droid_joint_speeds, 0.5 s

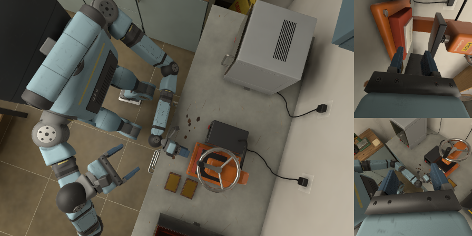R joints 76 49 -15 125 -80 87 21, 420 -252 557, 50 75 -43, 83 -56 -2, 75. L joints 52 -6 -81 83 -27 -82 -17, 612 -182 95, 98 -5 -19, 18 -16 97, 43. Torso joints 330. Camera 547 -160 1207, -3 12 -99, 95 33 1

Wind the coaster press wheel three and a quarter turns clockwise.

[0.05, -0.05, -0.47, -0.01, -0.70, 0.07, 0.41, 0.31, 0.12, 0.23, -0.06, 0.31, 0.39, -0.03, -0.65, 0.64, 0.000]
